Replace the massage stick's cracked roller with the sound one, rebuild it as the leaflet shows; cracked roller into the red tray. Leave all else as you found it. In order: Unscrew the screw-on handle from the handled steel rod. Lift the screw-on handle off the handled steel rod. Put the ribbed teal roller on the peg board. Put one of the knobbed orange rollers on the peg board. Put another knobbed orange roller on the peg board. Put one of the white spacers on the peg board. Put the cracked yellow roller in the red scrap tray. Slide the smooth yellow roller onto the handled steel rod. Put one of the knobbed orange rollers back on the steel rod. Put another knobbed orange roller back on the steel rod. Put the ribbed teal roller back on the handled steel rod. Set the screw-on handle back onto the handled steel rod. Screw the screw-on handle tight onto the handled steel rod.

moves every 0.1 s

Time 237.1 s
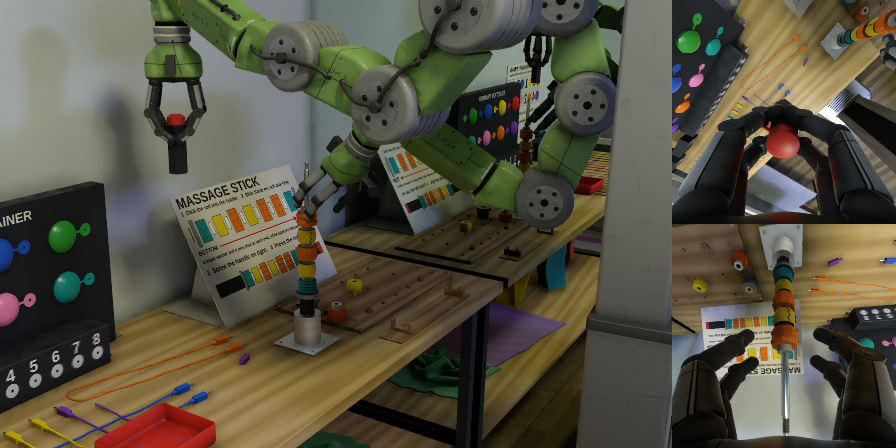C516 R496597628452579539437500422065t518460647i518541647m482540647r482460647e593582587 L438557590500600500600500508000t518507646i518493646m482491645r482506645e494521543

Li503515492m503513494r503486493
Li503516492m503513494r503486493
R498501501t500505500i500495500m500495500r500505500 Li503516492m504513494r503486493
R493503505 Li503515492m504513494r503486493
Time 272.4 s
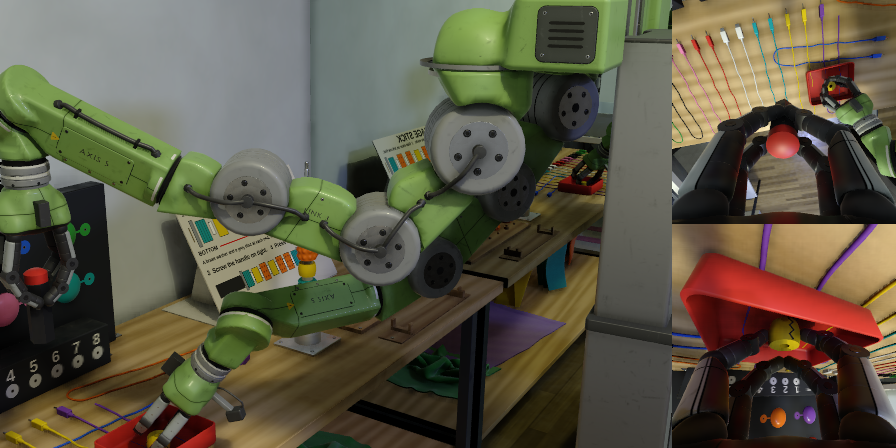C516 R433663531439578511482500402030t518478646i518524646m482505646r482494646e540602559 L406595504500600500574500567000t518506646i518493646m482491645r482506645e479559502

Li505516492m505513494r505485492
Li505515492m505513494r505485492
Rt500507498i500491497m500491496r500509496 Li505515492m505513494r505485492
R502500501t500502499i500497499m500497499r500503499 Li505515492m505513494r505485492
Rt500499500i500501500m500501500r500499500 Li505515492m505513494r505485492
Rt500498500i500501500m500501500r500499500 Li505515493m505513494r505485492
Rt500498500i500501500m500502500r500498500 Li505515493m505513494r505485492
Rt500498500i500502500m500502500r500498500 Li505515493m505513494r505485492
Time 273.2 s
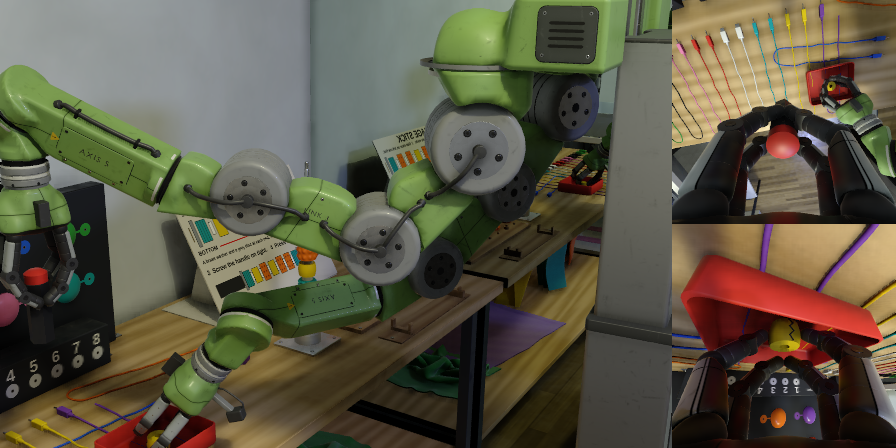C516 R434663531439579511482500402035t518475647i518526646m482507646r482492646e540603559 L406595504500600501574500567000t518506646i518493646m482491645r482506645e479559502

Rt500494500i500506500m500508500r500492500 Li505516492m505513494r505485492
Rt500489500i500511500m500519500r500480500 Li505516492m505513494r505485492
Rt500490500i500510500m500523500r500478500 Li505516492m505513494r505485492
Rt500495500i500506500m500518500 Li505516492m505513494r505485492
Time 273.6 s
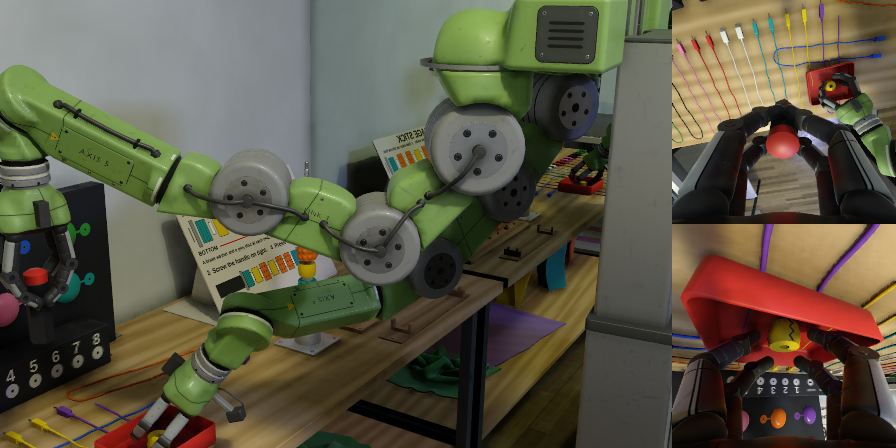C516 R434663531439579511482500402054t518465647i518535647m482523647r482476646e540603559 L406595504500600501574500567000t518506646i518493646m482491645r482506645e479559502

Rt500501500i500501500 Li505516492m505513494r505485492
Rt500503500i500498500 Li505516492m505513494r505485492
Ri500496500 Li505516492m505513494r505485492
Li505516492m505513494r505485492
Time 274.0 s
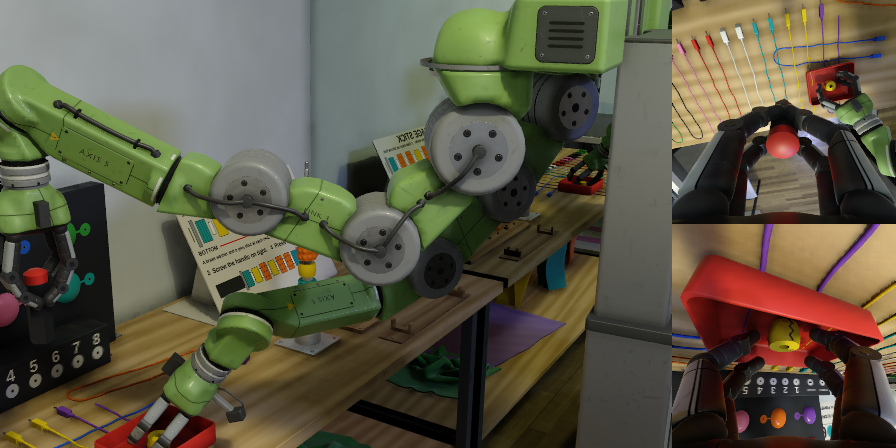C516 R434663531439579511482500402053t518467647i518535647m482533647r482468646e540603559 L406595504500600501574500567000t518506646i518493646m482491645r482506645e479559502

Li505516492m505513494r505485492
Li505516492m505513494r505485492
Li505516492m505513494r505485492
Li505516492m505513494r505485492
Li505516492m505513494r505485492
R501498500 Li505516492m505513494r505485492
R501495500e497494499 L502495501i505516492m505513494r505485492e499496500
R501489501e498489499 L502489501i505516492m505513494r505485492e499491500
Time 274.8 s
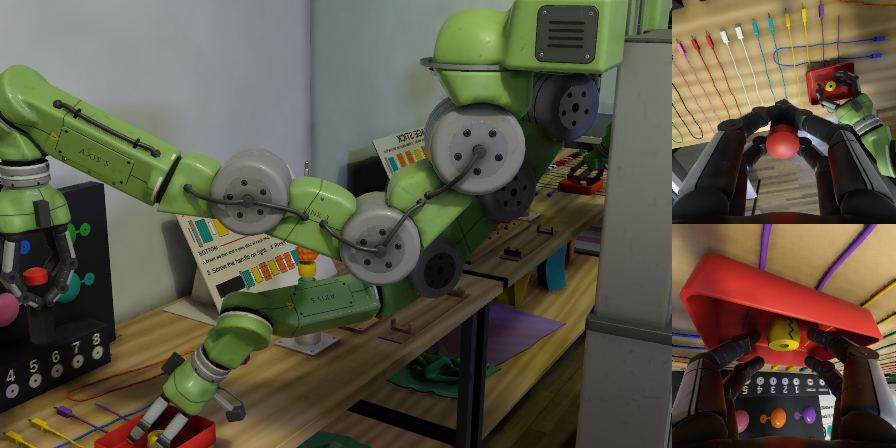C516 R433663531439579511482500402050t518467647i518533647m482533647r482468646e540602559 L406595504500600501574500567000t518506646i518493646m482491645r482506645e479558502

R502483501e498482500 L502482500i505516492m505513494r505485492e498485500
R502478501e498477499 L502477500i505516492m505513494r505485492e498480500
R502473500e498476499 L502473500i505516492m505513494r505485492e498475500
R502471500e498477500 L502471501i505516492m505513494r505485492e498473500
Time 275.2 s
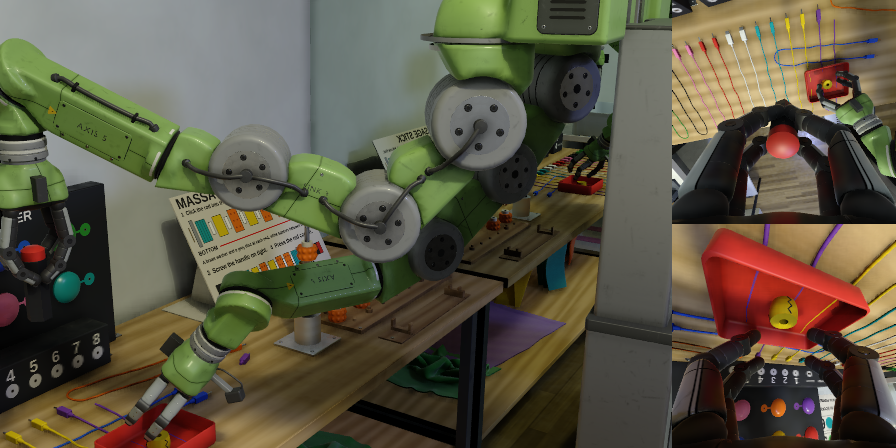C516 R433654531439578511482500402050t518467647i518533647m482533647r482468646e540594559 L406586504500600500574500567000t518506646i518493646m482491645r482506645e479550502

R502474501e498476499 L502473500i505516492m505513494r505485492e498476500
R501476501e497475499 L502476500t499491496i505516492m505513494r505485492e499478500
R501478501e497476499 L502478501i505516492m505513494r505485492e499479500
R501478500e498477499 L502477501i505516492m505513494r505485492e499479500
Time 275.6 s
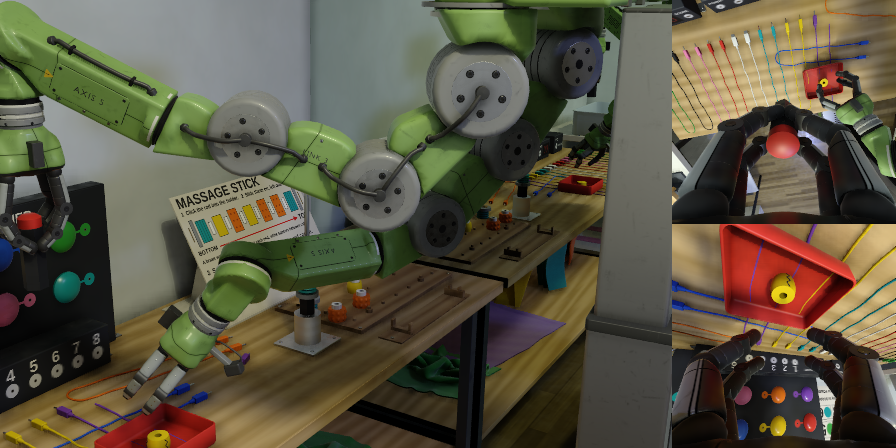C516 R433644531439579511482500402050t518467647i518533647m482533647r482468646e540584559 L406576504500600500574500567000t518507646i518493646m482491645r482506645e478539502

R502478500e498478499 L502478500i505516492m505513493r505485492e499480500
R502479501e498478499 L502479500i505516492m505513493r505485492e499481500
R502479501e498477499 L503479500i505516493m505513494r505485493e499480500
R502478501e498477499 L503478501i505516492m505513494r505485492e499479500
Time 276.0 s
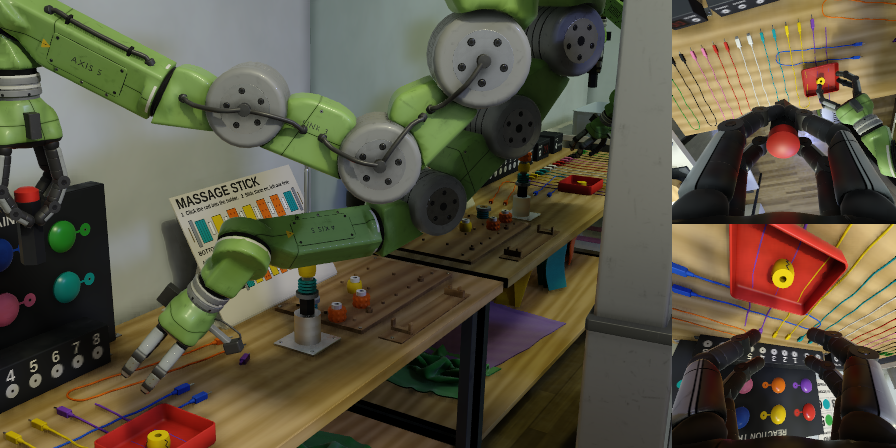C516 R433634531439579511482500402050t518467647i518533647m482533647r482468646e541576560 L406566504500600501574500567000t518507646i518493646m482491645r482506645e479530502

R502478500e498477499 L502478501i505515492m505513494r505485492e498480500
R502479500e497477499 L502478500i505515492m505513494r505485492e498480500
R501479501e497477499 L502478500i505515492m505513494r505485492e498480500
R501481501e497477499 L502480500i505515492m505513494r505485492e498482500
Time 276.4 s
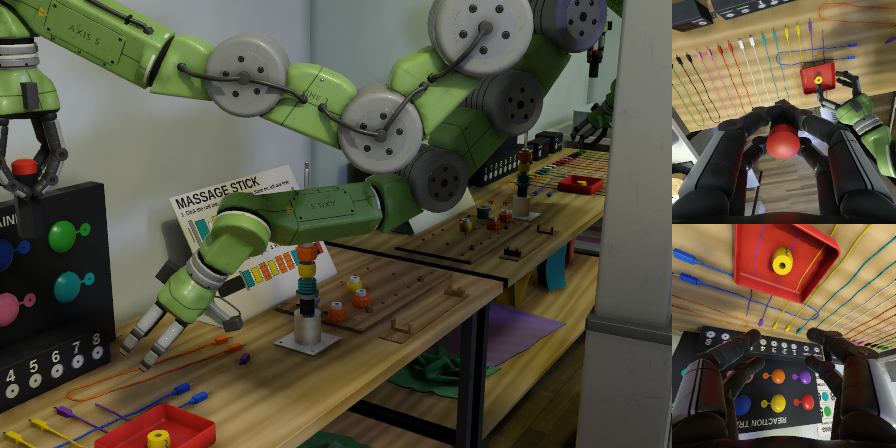C516 R433625531439579511482500402050t518467647i518533647m482533647r482468646e540567559 L406557504500600501574500567000t518507646i518493646m482491645r482506645e479521502

R502486501e497478499 L502486501i505515492m505513494r505485492e498487500
R502493500 L502493501i505515492m505513494r505485492
Li505515492m505513494r505485492
Li505515492m505513494r505485492
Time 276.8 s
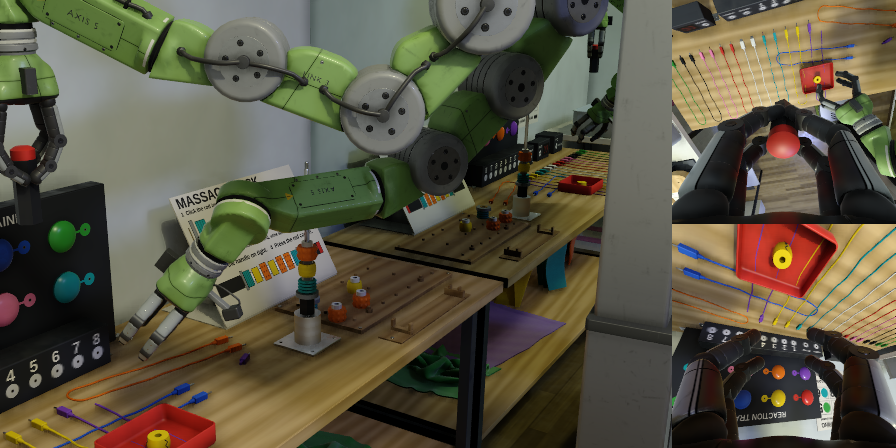C516 R434622531439579511482500402050t518467647i518533647m482533647r482468646e540561559 L406554504500600500574500567000t518507646i518493646m482491645r482505645e479518502

R501497501 Li505515492m505513494r505485492
Li505515492m505513494r505485492
Rt500499500i500501500m500501500r500498500 Li505515492m505513494r505485492
R505499506500501500500t500495500i500505500m500505500r500494500 Li505515492m505513494r505485492
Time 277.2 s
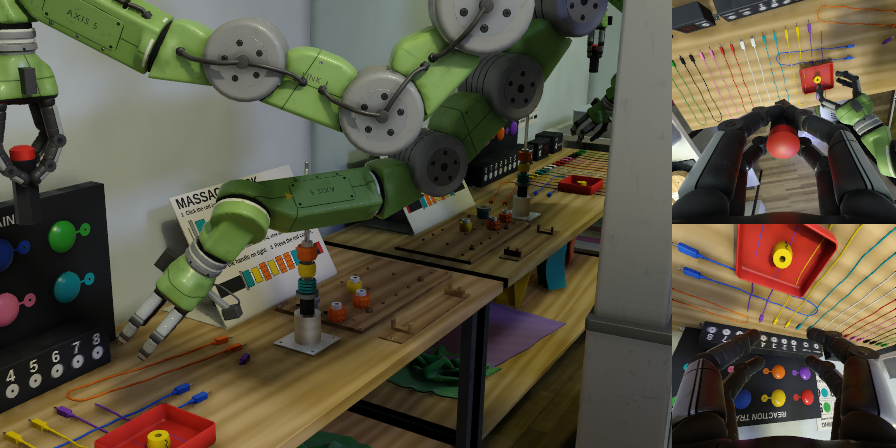C516 R433622531439579511482500402051t518466647i518534647m482533646r482467646e540562559 L405554504500600501574500567000t518507646i518493646m482491645r482505645e479518502

R509500515500502500500 L503498500i505515492m505513494r505485492
R515501527500504500500 Li505515492m505513494r505485492
R520501538500505500500 Li505515492m505513494r505485492
R524503545500506500500 Li505515492m505513494r505485492
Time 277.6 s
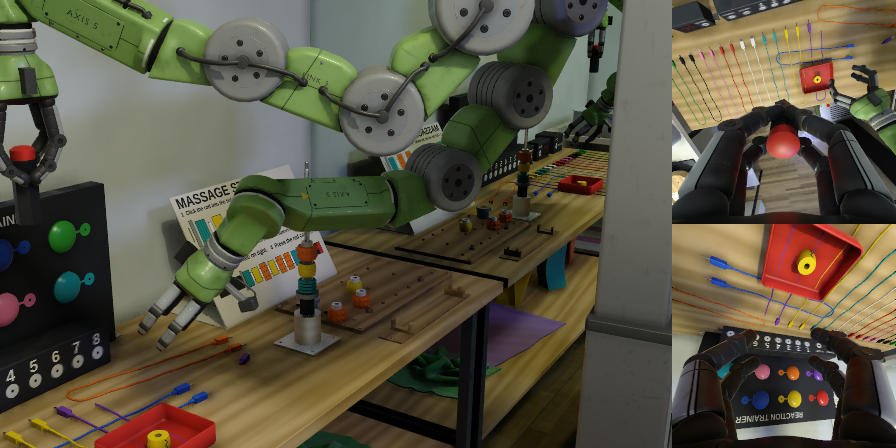C516 R440623544440579514476500403060t518462647i518538647m482537646r482462646e547569565 L406554504500600501574499567000t518507646i518493646m482491645r482505645e479518502

R527504547501507500500 Li505515492m505513494r505485492
R530505546501507500500 Li505515492m505513494r505485492
R533505544500505500500 Li505515492m505513494r505485492
R536506542500504500500 Li505515492m505513494r505485492
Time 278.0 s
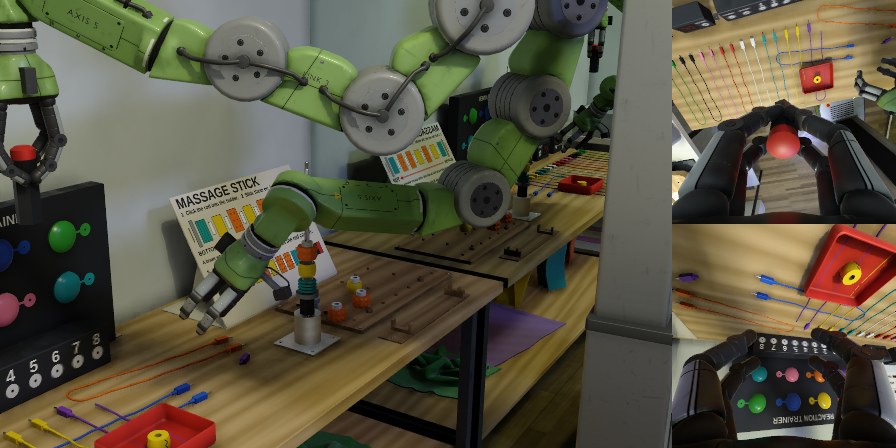C516 R453625563442579519469499405060t518462647i518538647m482537646r482462646e561578575 L406554504500600501574500567000t518507646i518493646m482491645r482505645e479518502

R537506540501504500500 Li505515492m505513494r505485492
R538506540501504500500 Li505515492m505513494r505485492
R538506540501504500500 Li505515492m505513494r505485492
R538507540501504500500 Li505515492m505513494r505485492
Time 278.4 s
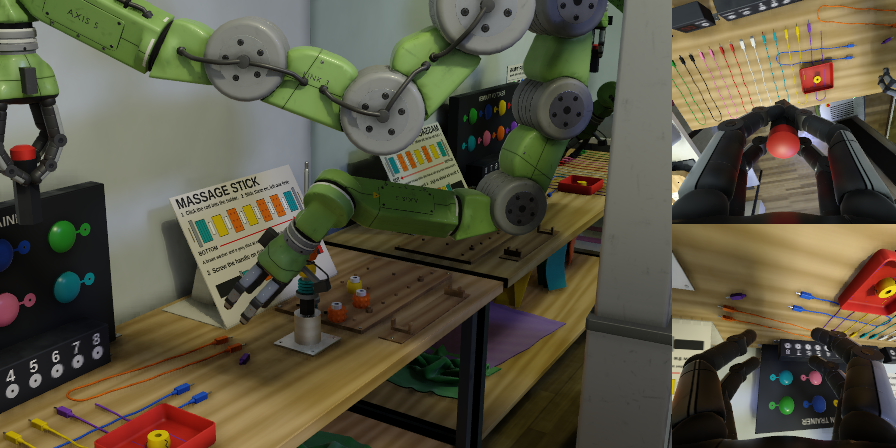C516 R469628580443579522464500407060t518462647i518538647m482537646r482462646e578584583 L406554504500600501574500567000t518507646i518493646m482491645r482505645e479518502

R538507540501504501500 Li505515492m505513494r505485492
R538507540500504500500 Li505515492m505513494r505485492
R537506539500503500500 Lt499490495i505515492m505513494r505485492
R537506540501503500500 Li505515492m505513494r505485492
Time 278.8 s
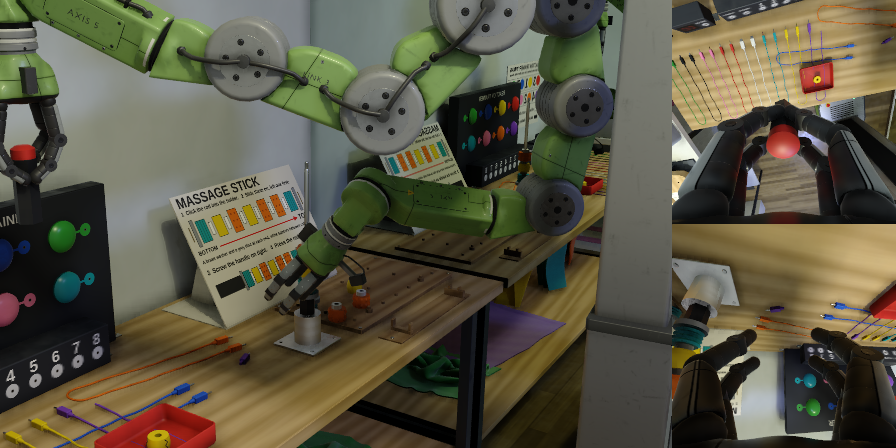C516 R485631597444579524460499408060t518462647i518538647m482537646r482462646e595585587 L406554504500600501574500567000t518507646i518493646m482491645r482505645e478518502

R538506540501504500500 Li505515492m505513494r505485492
R537506540501508500500 Li505516492m505513494r505485492
R535506540501512500500 Li505516493m505513495r505485493
R535507541501515500500 Li505516493m505513495r505485493
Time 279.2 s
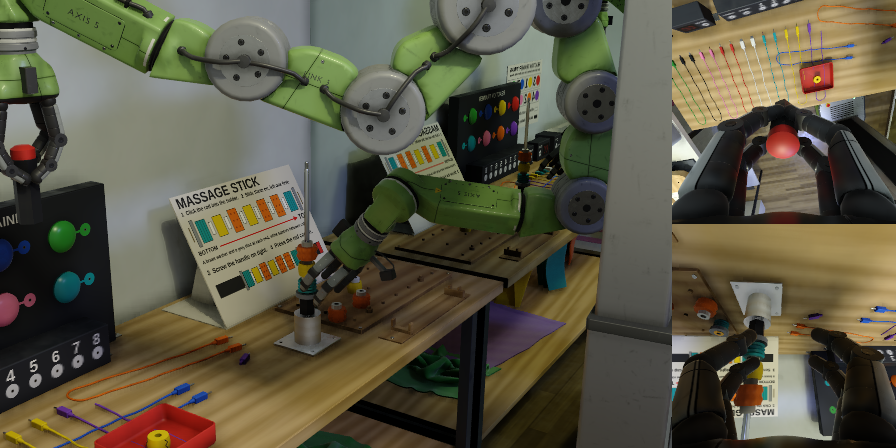C516 R500634615447579532448500414060t518462647i518538647m482537646r482462646e609584585 L406554504500600501574500567000t518506646i518493646m482490645r482505645e478518502

R534507541500516500500 Li505516492m505513494r505485492
R531506543500517500500 Li505516492m505513494r505485492
R529506545501517500500 Li505516492m505513494r505485492
R522507548501517500500 Li505516492m505513494r505485492
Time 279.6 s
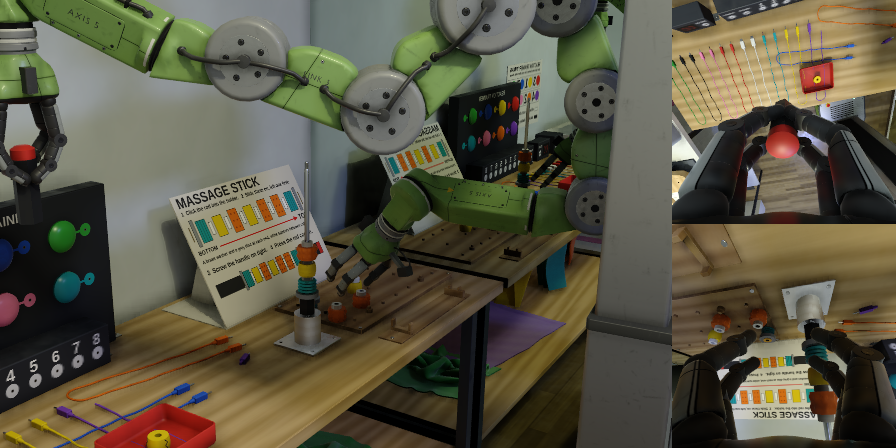C516 R513637634456579543430499429060t518462647i518538647m482537646r482462646e613583580 L406554504500600501574500567000t518506646i518493646m482490645r482505645e478518502

R516507551501518500500 Li505516492m505513494r505485492
R509506553501519500500 Li505516492m505513494r505485492
R504506554501518499500 Li505516492m505513494r505485492
R500506555501518499500 Li505516492m505513494r505485492
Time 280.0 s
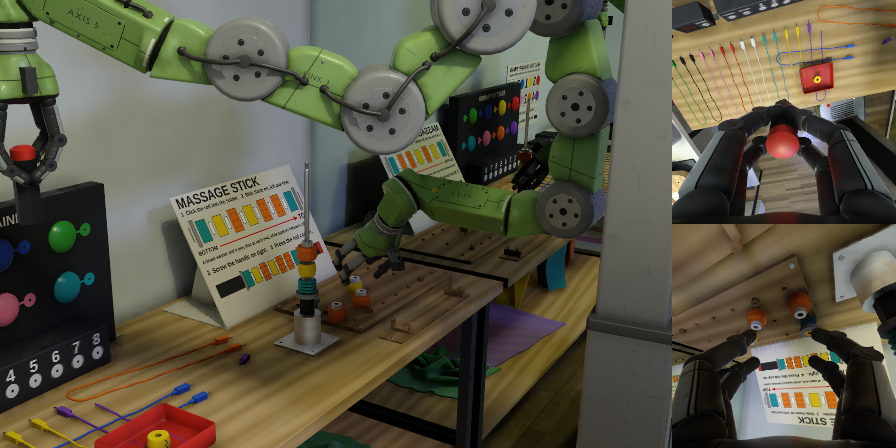C516 R517640657469579553414500449060t518462647i518538647m482537646r482462646e603585581 L406554504500600501574500567000t518506646i518493646m482490645r482505645e478518502

R499506554501518500500 Li505516492m505513494r505485492
R500506554500518500500 Li505516492m505513494r505485492
R500505554500517500500 Li505516492m505513494r505485492
R499506550501517500500 Li505516492m505513494r505485493
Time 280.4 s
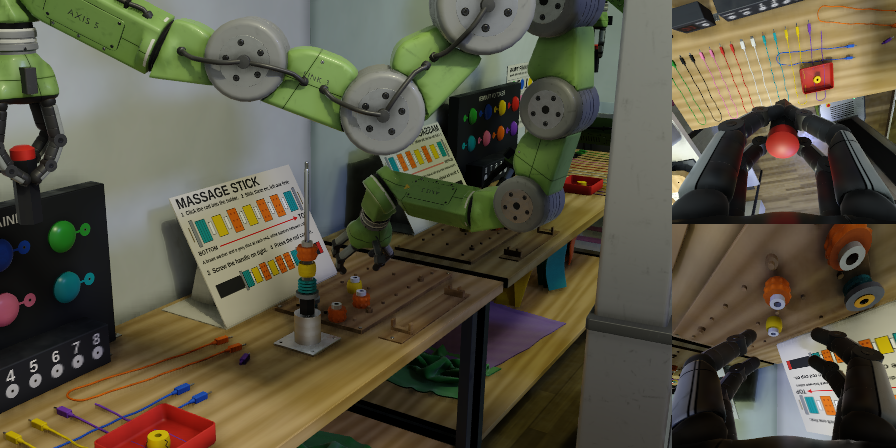C516 R517643680483579559404499473060t518462647i518538647m482537646r482462646e588585591 L406554504500600501574500567000t518506646i518493646m482490645r482505645e478518502

R499507544501515500500 Li505516492m505513494r505485493
R499510535500511500500 Li505516492m505513494r505485492
R499514525500507500500 Li505516492m505513494r505485492
R499517516 Li505516492m505513494r505485492
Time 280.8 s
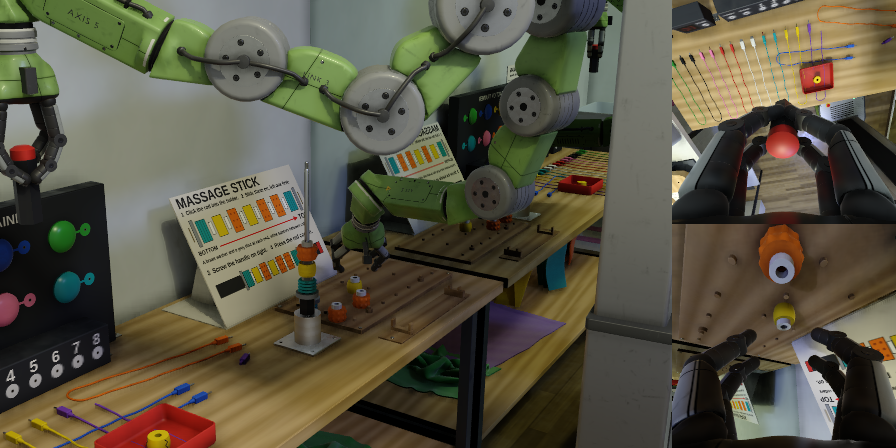C516 R517648694492579561401500487060t518462647i518538647m482537646r482462646e578583602 L406554504500600500574500567000t518506646i518493646m482490645r482505645e479518502

R499516509 Li505516492m505513494r505485492
R500511505 Li505516492m505513494r505485492
R500504502500500500500 Li505516492m505513494r505485492
R500501500 Li505516492m505513494r505485492
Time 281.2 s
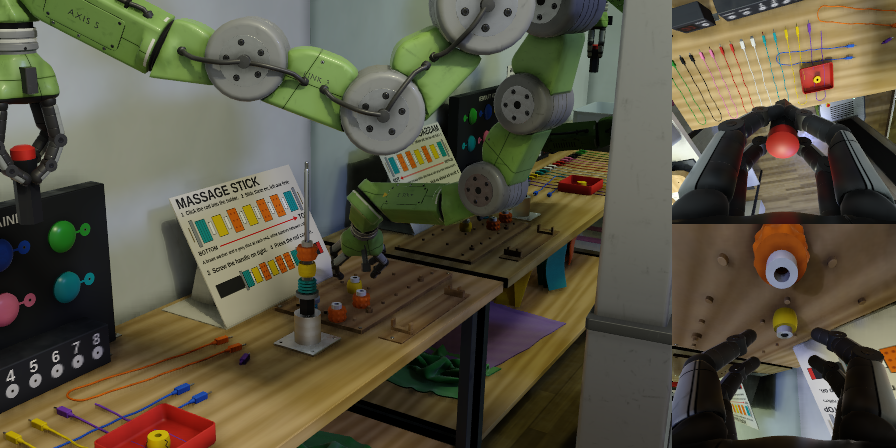C516 R517653696492579561401500487060t518462647i518538647m482537646r482462646e575582605 L406554504500600500574500567000t518506646i518493646m482490645r482505645e479518502

Li505516492m505513494r505485492
Li505516492m505513494r505485492
R501499500 Li505516492m505513494r505485492
Li505516492m505513494r505485492
Li505516492m505513494r505485492
Li505516492m505513494r505485492
Li505516492m505513494r505485492
Lt499491496i505516492m505513494r505485492
R500500499 Li505516492m505513494r505485492
Li505516492m505513494r505485493
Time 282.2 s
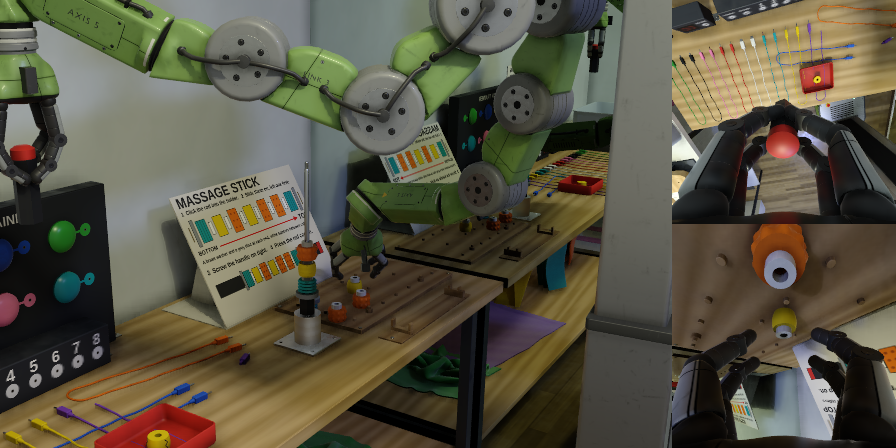C516 R516653695492579561401500487060t518462647i518538647m482537646r482462646e575582605 L406554504500600500574500567000t518507646i518493646m482490645r482505645e479518502

Li505516492m505513494r505485493
Li505516492m505513494r505485493
Li505516492m505513494r505485492
R501501501t500504500i500496500m500496500r500504500 Li505516492m505513494r505485492
R501506505t500505500i500495500m500495500r500505500 Li505516492m505513494r505485492
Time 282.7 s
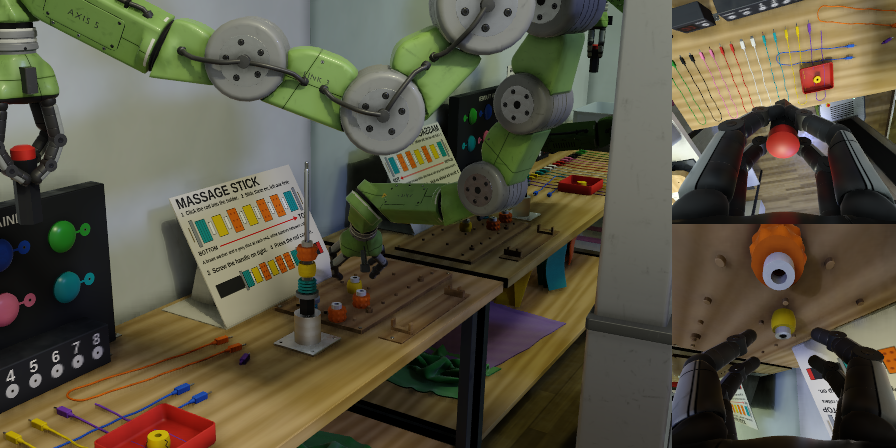C516 R516653695492579561401500487059t518463647i518538647m482537646r482462646e575582605 L406554504500600500574500567000t518507646i518493646m482490645r482505645e479518502

R500511509t500505500i500495500m500495500 Li505516492m505513494r505485492
R499516512t500505500i500495500m500495500r500505500 Li505516492m505513494r505485492
R499517512t500505500i500495500m500495500r500505500 Li505516492m505513494r505485492
R500512509t500505500i500495500m500495500 Li505516492m505513494r505485492
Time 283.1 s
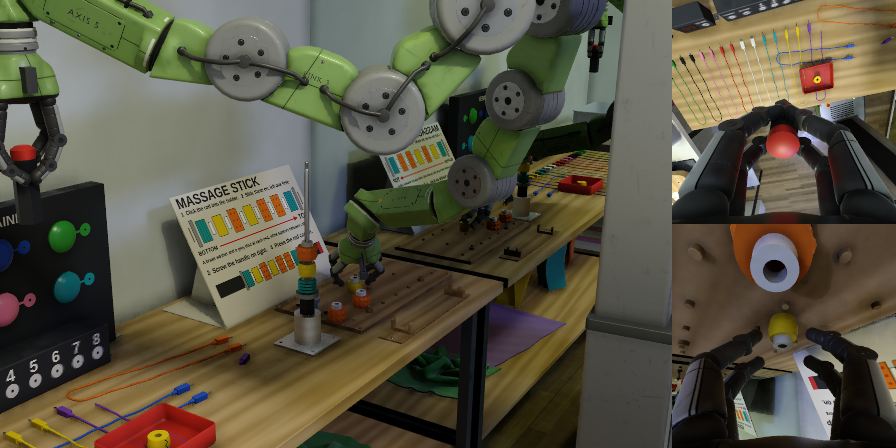C516 R515659700492579561401500487046t518470647i518531647m482531647r482469646e570580611 L406554504500600500574500567000t518507646i518493646m482490645r482505645e479518502

R501506504t500505500i500495500m500495500r500504500 Li505516492m505513494r505485492
R501502501t500505500i500495500m500495500r500504500 Li505516492m505513494r505485492
Rt500505500i500495500m500495500r500504500 Li505516492m505513494r505485492
Rt500505500i500495500m500495500r500504500 Li505516492m505513494r505485492
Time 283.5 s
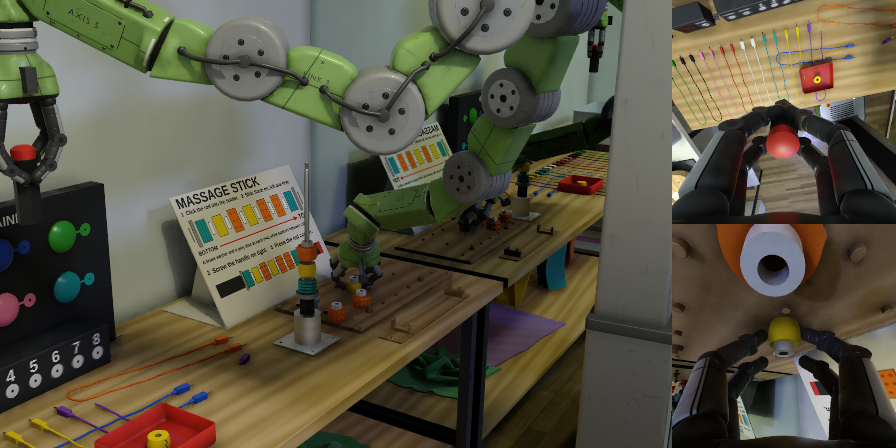C516 R515661702492579561401500487034t518476647i518526647m482525647r482473646e569579613 L406554504500600500574500567000t518507646i518493646m482490645r482505645e479518502

Rt500501500i500499500m500495500r500504500 Li505516492m505513494r505485492
Rm500495500r500504500 Li505516492m505513494r505485492
Rm500495500r500504500 Li505516492m505513494r505485492
Rm500495500r500504500 Li505516492m505513494r505485492
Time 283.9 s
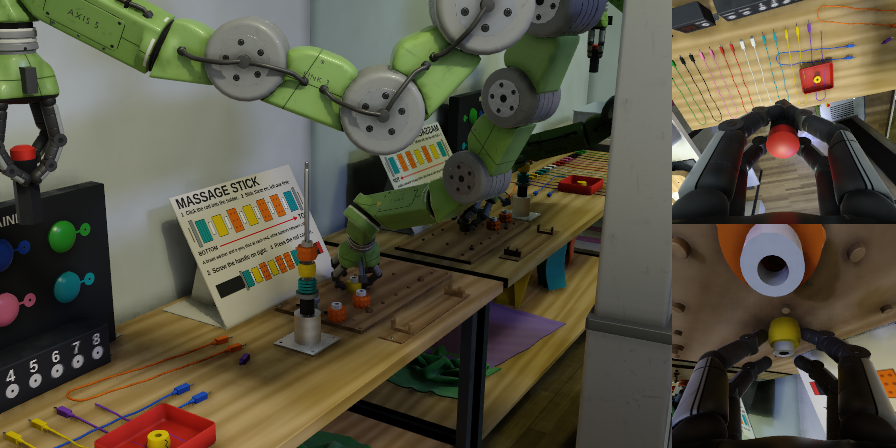C516 R515661701492579561401500487034t518476647i518526647m482520647r482477646e569579613 L406554504500600500574500567000t518507646i518493646m482490645r482505645e479518502

Rm500495500r500504500 Li505516492m505513494r505485492
Rm500495500r500504500 Li505516492m505513494r505485492
Rm500495500r500504501 Li505516491m505513494r505485492
Rm500495500r500504501 Li505516491m505513494r505485492
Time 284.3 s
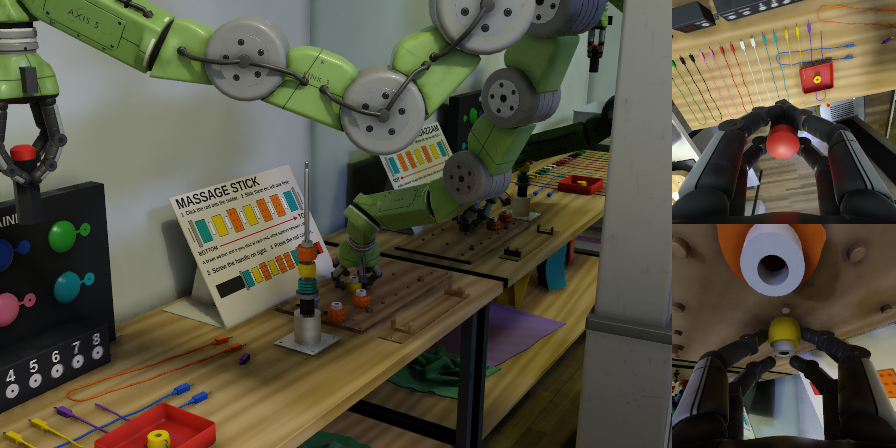C516 R515661701492579561401500487034t518476647i518526647m482514647r482482646e569579613 L406554504500600500574500567000t518507646i518493646m482490645r482505645e479518502

Rm500495500r500505500 Li505516492m505513494r505485492
Rm500495500r500506500 Li505516492m505513494r505485492
Rm500495500r500506500 Li505516492m505513494r505485492
Rm500495500r500506500 Li505516492m505513494r505485492
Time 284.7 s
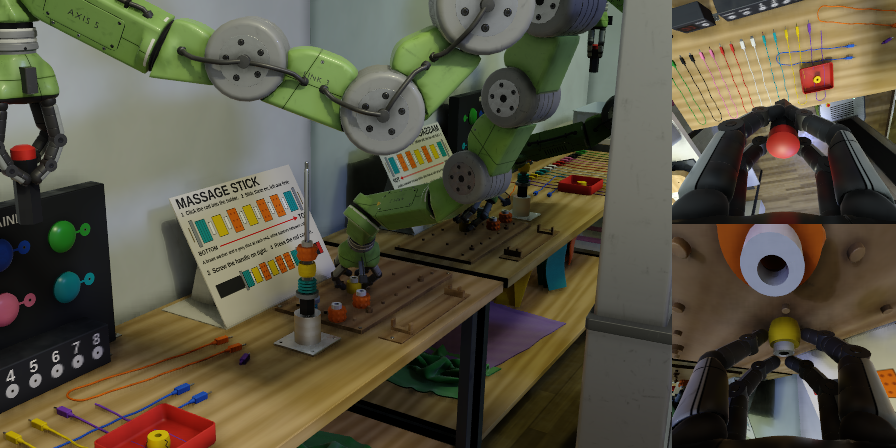C516 R515661701492579561401500487034t518476647i518526647m482507647r482488647e569579613 L406554504500600500574500567000t518507646i518494646m482490645r482505645e479518502

Rr500506500 Li505516492m505513494r505485492
Rt500502499i500498499m500499499r500502499 Li505516492m505513494r505485492
Rt500505499i500493498m500494497r500506497 Li505516492m505513494r505485492
R501497500t500509497i500488496m500489494r500511494 Li505516492m505513494r505485492
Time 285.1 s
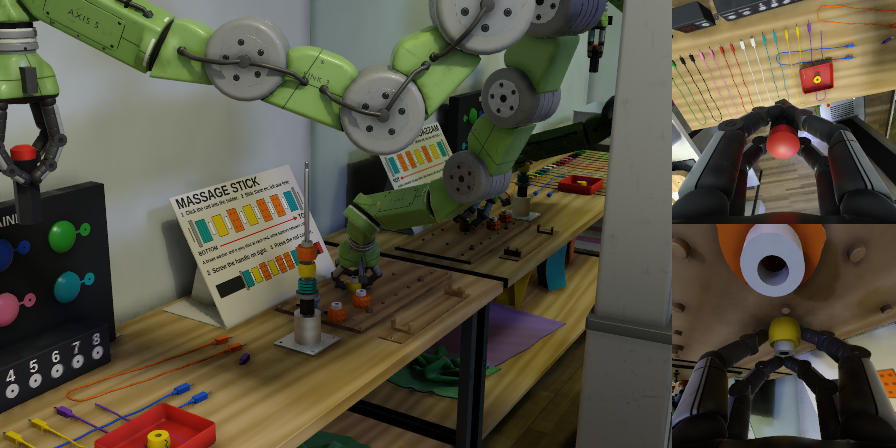C516 R515661701492579561401500487033t518477647i518525647m482505646r482492647e569579613 L406554504500600500574500567000t518507646i518494646m482490645r482505645e479518502

R501492500t500510497i500485496m500487494r500513494 Li505516492m506513494r504485492
R501486499 Li505516492m506513494r504485492
R501480499500498500500 Li505516492m506513494r504485492
R500477498501496500500m500488494 Li505516492m506513494r504485492
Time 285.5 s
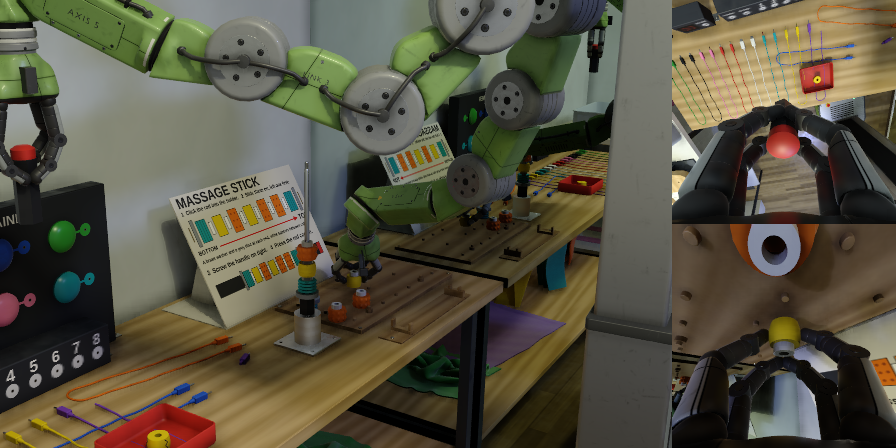C516 R515656701491579561401500486030t518478646i518524646m482504646r482493646e571580610 L406554504500600500574500567000t518507646i518494646m482490645r482505645e479518502

R500476497502494499500 Li505516492m506513494r504485492
R500477496502492499500 Li505516492m506513494r504485492
R500478497502491500500 Li505516492m506513494r504485492
R499479496502491500500 Li505516492m506513494r504485492
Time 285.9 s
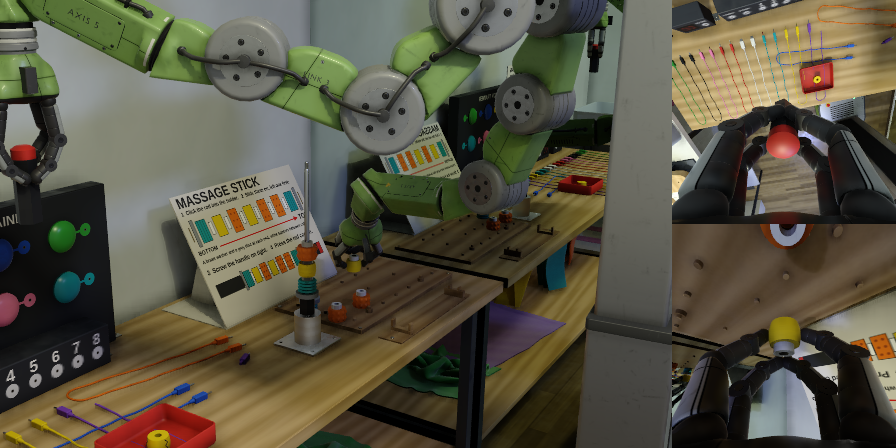C516 R514646700485577562403501475030t518478646i518524646m482504646r482493646e576582606 L406554504500600500574500567000t518507646i518494646m482490645r482505645e479518502

R499478495502491500500 Li505516492m506513494r504485492
R499477493502492499500 Li505516492m506513494r504485492
R498475491501494500500 Li505516492m506513494r504485492
R495470487501495500500 Li505516492m506513494r504485492
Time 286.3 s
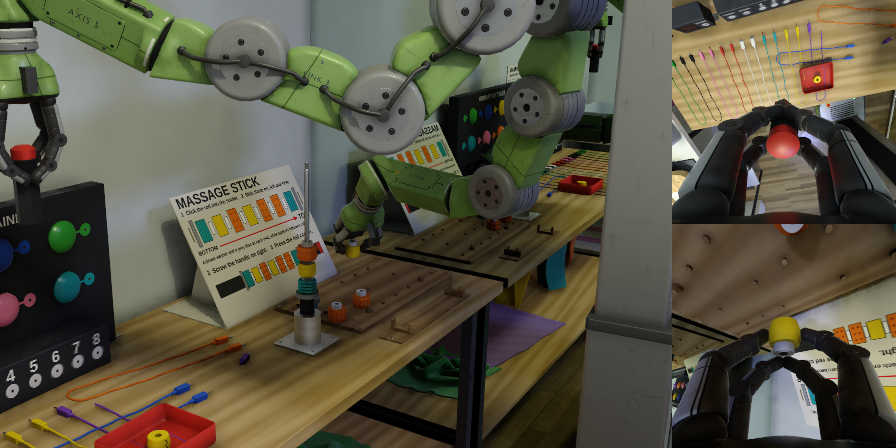C516 R513636697478576562407503464030t518478646i518524646m482504646r482493646e580583602 L406554504500600500574500567000t518507646i518494646m482490645r482505645e479518502

R493462482500495500500 Li505516492m506513494r504485492
R492457477500495500500 Li505516492m506513494r504485492
R491454475500495500500 Li505516492m506513494r504485492
R491454475500495500500e499501496 Li505516492m506513494r504485492
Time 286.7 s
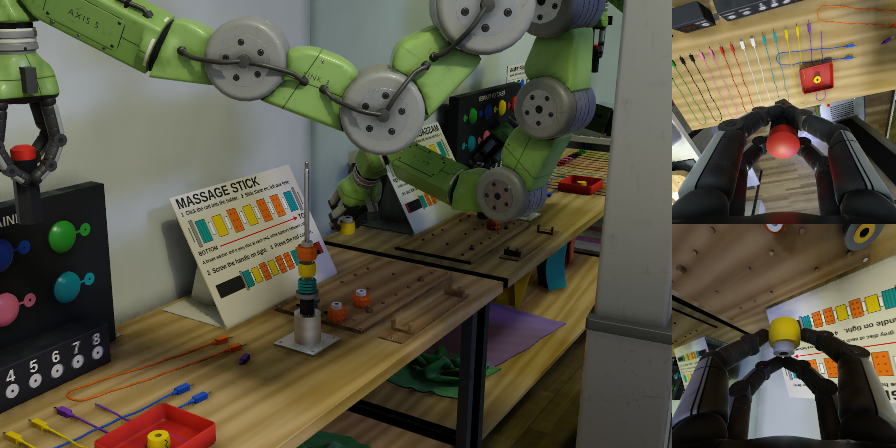C516 R509619687473575560410503457030t518478646i518524646m482504646r482493646e582583598 L406554504500600500574500567000t518507646i518494646m482490645r482505645e479518502

R491453475500495500500e497500498 Li506515492m506513494r504485492
R491454475499494500500e495497501 Li506515492m506513494r504485492
R491453475499494500500e493494503 Li506515492m506513494r504485492
R491454475500495500500e490494504 Li506516492m506513494r504485492
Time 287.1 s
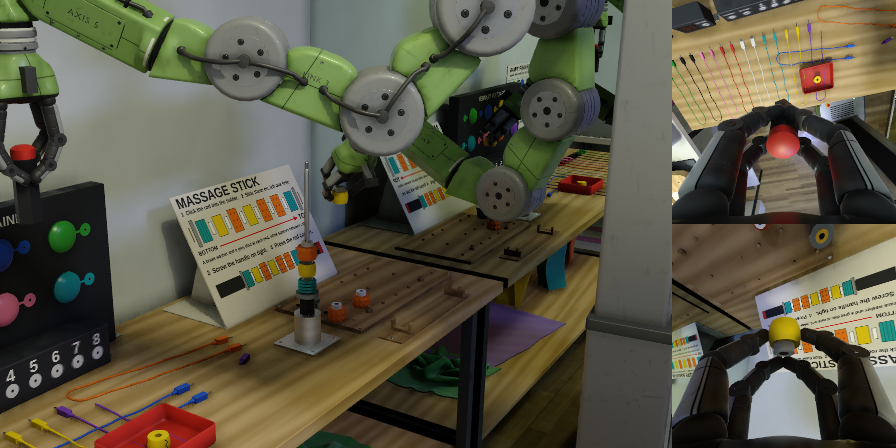C516 R505601678469575558413502450030t518478646i518524646m482504646r482493646e581582597 L406554504500600500574500567000t518507646i518493646m482490645r482505645e478518502

R491454475500495500500e487493505 Li506516492m506513494r504485492
R491454475499494500500e483492506 Li506516492m506513494r504485492
R491455474499495499500 Li506515492m506513494r504485492
R489457471499495499500 Li506515492m506513494r504485492
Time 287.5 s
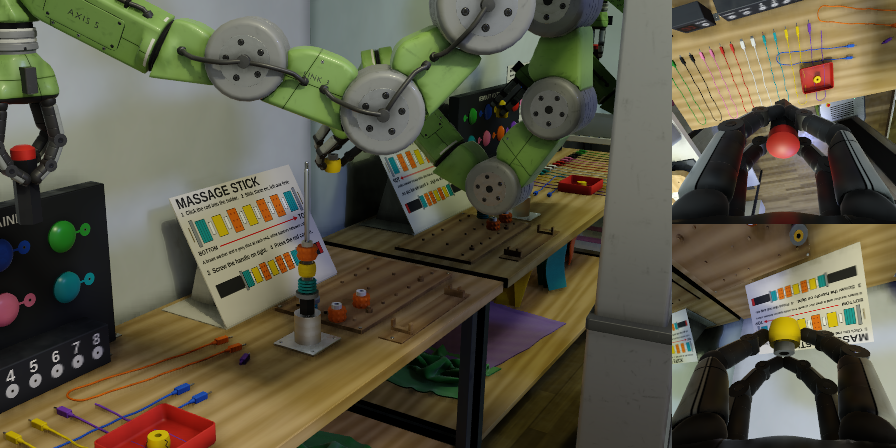C516 R501581667464575555418503443030t518478646i518524646m482504646r482493646e575579598 L406554504500600500574500567000t518507646i518493646m482490645r482505645e479518502

R487461468499493500500 Li506516492m506513494r504485492
R487467466499492500500 Li506516492m506513494r504485492
R489478469498491499500 Li506515492m506513494r504485492
R491488473497490499500 Li506515492m506513494r504485492
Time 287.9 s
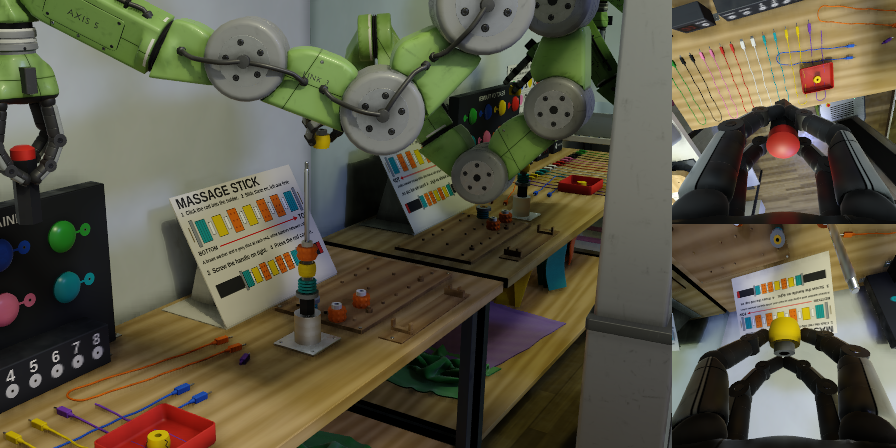C516 R495566651458576549426502433030t518478646i518524646m482504646r482493646e569574598 L406554504500600500574500567000t518507646i518493646m482490645r482505645e479518502

R491494475497491500500 Li506515492m506513494r504485492
R492497476498492500500 Li506515492m506513494r504485492
R492501475498493499500 Li506515492m506513494r504485492
R492505477498494499500 Li506515492m506513494r504485492
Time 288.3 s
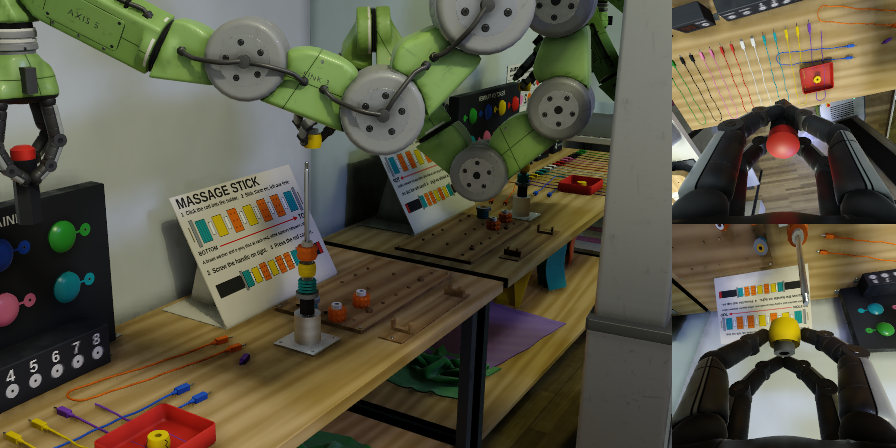C516 R491564640453578541434501425030t518478646i518524646m482504646r482493646e568573596 L406554504500600500574500567000t518507646i518493646m482490645r482505645e479518502

R494509484499496500500 Li506515492m506513494r504485492
R498510490 Li506515492m506513494r504485492
R500507495 Li506515492m506513494r504485492
Li506515492m506513494r504485492
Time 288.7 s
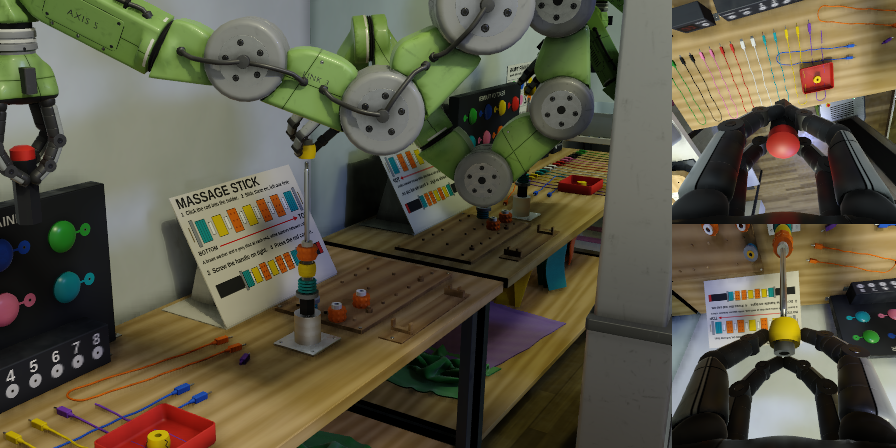C516 R488568634452579539437501422030t518478646i518524646m482504646r482493646e569575594 L406554504500600501574500567000t518507646i518493646m482490645r482505645e479518502

Li506515492m506513494r504485492
Li506515492m506513494r504485492
Li506515493m506513494r504485492
Li506515493m506513494r504485492
Li506515492m506513494r504485492
Li506516492m506513494r504485492
Li506516492m506513494r504485492
Li506515492m506513494r504485492
R502500501 Li506515492m506513494r504485492
R503500501 Li506515492m506513494r504485492
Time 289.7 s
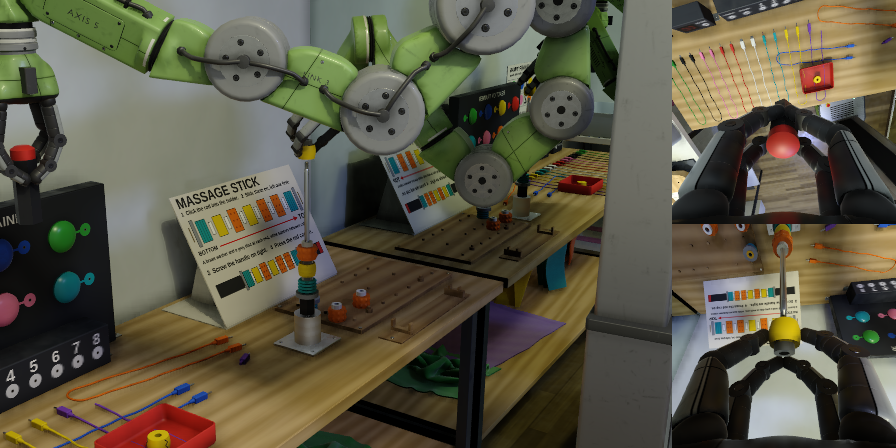C516 R488568634452579539437500422030t518478646i518524646m482504646r482493646e570575594 L406554504500600501574500567000t518507646i518493646m482490645r482505645e479518502

Li506515493m506513494r504485492
Li506515493m506513494r504485492
Li506515493m506513494r504485492
Li506516492m506513494r504485492
R501501500 Li506516492m506513494r504485492
